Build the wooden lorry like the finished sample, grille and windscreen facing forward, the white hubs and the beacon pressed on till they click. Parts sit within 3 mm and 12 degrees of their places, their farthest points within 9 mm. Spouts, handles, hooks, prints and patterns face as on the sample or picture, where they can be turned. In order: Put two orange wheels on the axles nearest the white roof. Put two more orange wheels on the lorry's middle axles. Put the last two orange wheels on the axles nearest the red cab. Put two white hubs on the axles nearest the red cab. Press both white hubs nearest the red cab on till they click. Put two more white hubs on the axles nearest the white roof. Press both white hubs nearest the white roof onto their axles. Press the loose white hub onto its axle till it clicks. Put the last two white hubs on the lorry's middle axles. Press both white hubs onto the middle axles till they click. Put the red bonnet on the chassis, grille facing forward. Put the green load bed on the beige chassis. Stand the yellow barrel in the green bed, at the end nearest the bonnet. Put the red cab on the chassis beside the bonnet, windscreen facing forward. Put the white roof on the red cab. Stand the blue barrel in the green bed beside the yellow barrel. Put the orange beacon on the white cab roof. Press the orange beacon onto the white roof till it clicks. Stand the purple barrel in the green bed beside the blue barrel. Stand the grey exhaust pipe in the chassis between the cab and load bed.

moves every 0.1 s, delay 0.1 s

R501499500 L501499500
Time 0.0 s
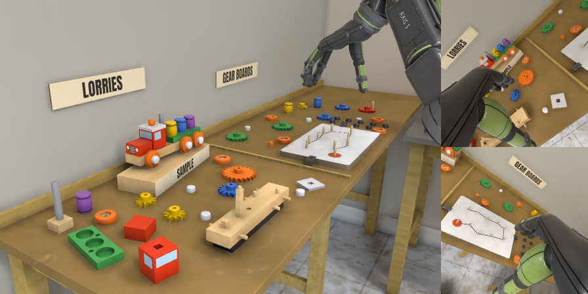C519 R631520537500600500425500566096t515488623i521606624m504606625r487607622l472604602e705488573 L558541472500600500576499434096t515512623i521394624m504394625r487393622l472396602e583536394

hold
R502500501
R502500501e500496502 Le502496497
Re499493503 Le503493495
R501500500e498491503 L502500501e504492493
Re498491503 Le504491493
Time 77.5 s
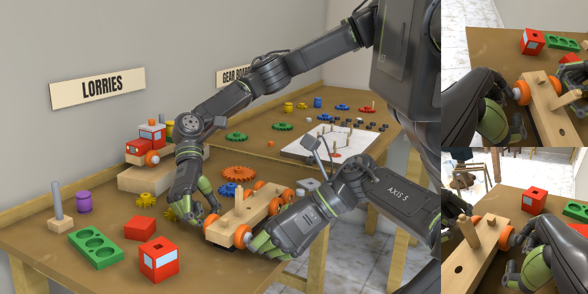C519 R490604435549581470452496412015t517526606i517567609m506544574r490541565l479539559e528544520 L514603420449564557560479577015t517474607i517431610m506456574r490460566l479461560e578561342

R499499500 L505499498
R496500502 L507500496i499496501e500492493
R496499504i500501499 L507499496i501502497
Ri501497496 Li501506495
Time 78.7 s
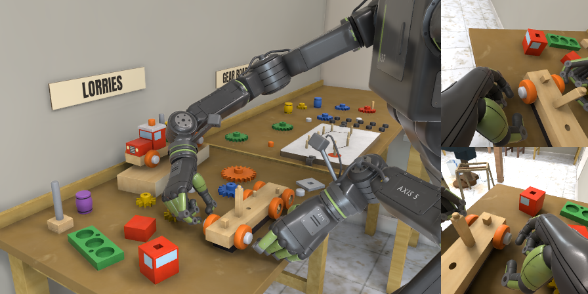C519 R487603437550582471453497412017t517525606i517569608m506544574r490541565l479539559e527543518 L516602418452565558562479575017t517475607i517431608m506456574r490460566l479461560e578558339

R495480527501511500500e502485539 L485467497490510492500
R498479540501516500500e508481555 L476458501486514489500
R503480549500519500500e517481562 L472452504483516487500
R506481553500521500500e524478562 L471450509481517487500
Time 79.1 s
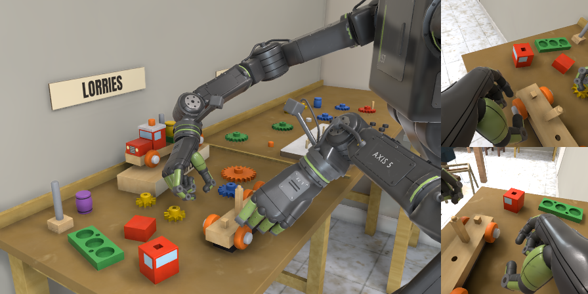C519 R485594452542582461435498424018t517524606i517570608m506544574r490541565l479539559e531535541 L507585416473582551573483566018t517476607i517430608m506456574r490460566l479461560e562550337

R507482554500521499500e528477556 L471451514480518487500
R509484554500520499500e530476549 L477455522480518488500e433484541
R510485553500520499500e533474544 L489462532480517490500e433475548
R511486552500520499500 L510477531479517491500e442461541
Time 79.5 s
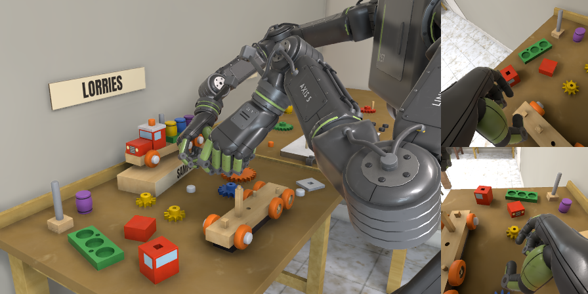C519 R487588476528582450414498449018t517524606i517570608m506544574r490541565l479539559e544524564 L498567425500596527585486550018t517476607i517430608m506456574r490460566l479461560e533542354

R511487551500520499500 L533496521478516493500e454446528
R509490538500515499500 L535506507483512495500e472454517
R505494516500507499500 L519503499e490479507
R501499501 L505501498499501499500e498495501
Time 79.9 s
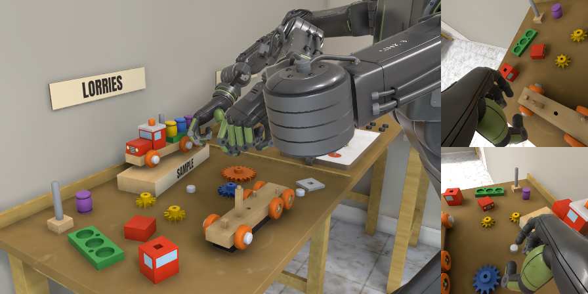C519 R490584492517582445405499469018t517524606i517570608m506544574r490541565l479539559e555516575 L510567429510599502592490538018t517476607i517430608m506456574r490460566l479461560e520526362

hold
hold
hold
hold
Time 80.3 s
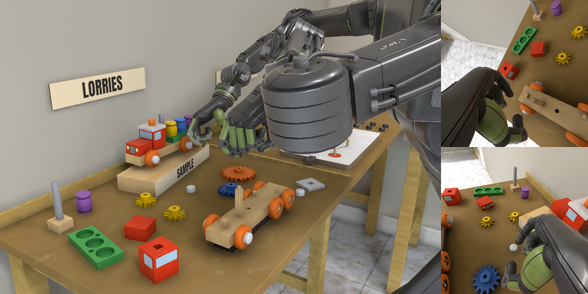C519 R489584491517582445405499469018t517524606i517570608m506544574r490541565l479539559e555517574 L510567429511599502592489538018t517476607i517430608m506456574r490460566l479461560e520525362

L502498500
hold
hold
hold
B499499498
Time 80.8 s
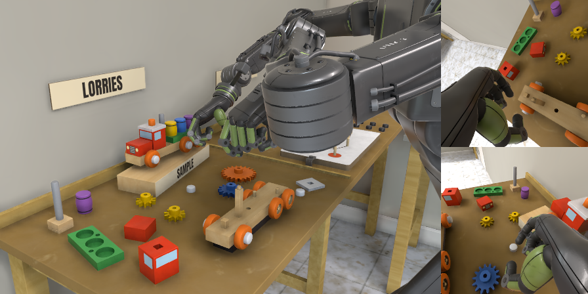C519 R490584492517582445405499469018t517524606i517570608m506544574r490541565l479539559e555517574 L510567429510599503592489537018t517476607i517430608m506456574r490460566l479461560e520525362

B497494490
L502499500 B493488478
B488482466
B484477456
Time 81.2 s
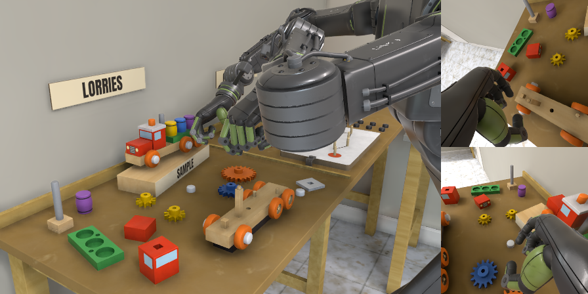C519 R493584499515582445404500473018t517524606i517570608m506544574r490541565l479539559e566517581 L511567436511599503594489533018t517476607i517430608m506456574r490460566l479461560e518525372

B481472448
B478468440
B476465433
B474462427
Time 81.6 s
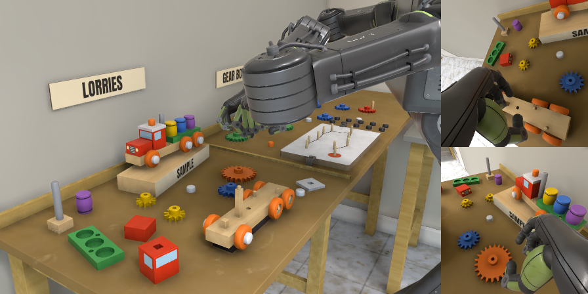C519 R514584529506582443401499489018t517524606i517570608m506544574r490541565l479539559e601517598 L520567464511599500598489517018t517476607i517430608m506456574r490460566l479461560e516525401

B472460424
B471460423
R502498499 B471460423
B472461424
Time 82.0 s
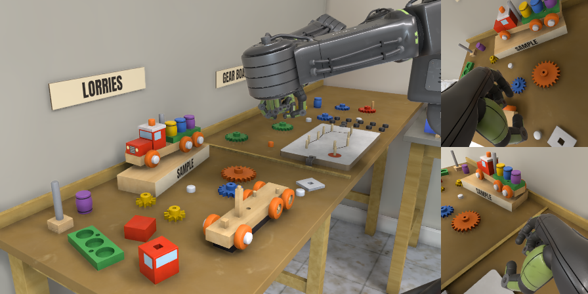C519 R543584560494582443400499510018t517524606i517570608m506544574r490541565l479539559e637517609 L537567494511599498599489497018t517476607i517430608m506456574r490460566l479461560e519525429

B474463428
B476465433
R499499497501500500500 B478468440
R499499498 B481473448
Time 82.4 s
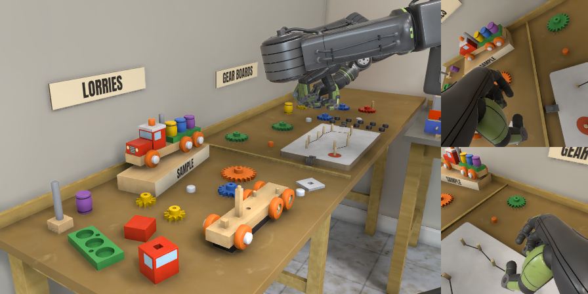C519 R587584587480582446406499534018t517524606i517570608m506544574r490541565l479539559e694516612 L564567526510599495596489473018t517476607i517430608m506456574r490460566l479461560e532525470

B485478457
B489482467
B493488478
B497495490
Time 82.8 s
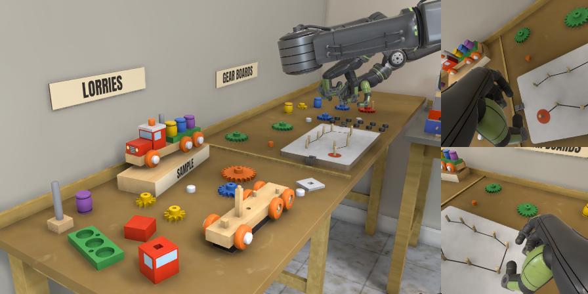C519 R610584597473582450411499545018t517524606i517570608m506544574r490541565l479539559e716516609 L581567538509599494592490461018t517476607i517430608m506456574r490460566l479461560e540525484

hold
hold
hold
hold
